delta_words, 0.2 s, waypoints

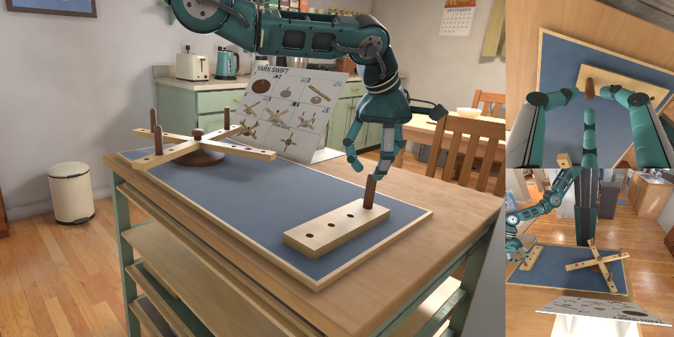R 244 215 631, 0 100 0, -89 0 -46, 38, tips 0 -28 152, 23 14 153, -24 14 152. Base. Camera 332, 1 34 94, 100 -4 0

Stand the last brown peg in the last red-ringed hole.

R down 24 ccw 1 close 1t500501500i500500500m499501500 B500500500
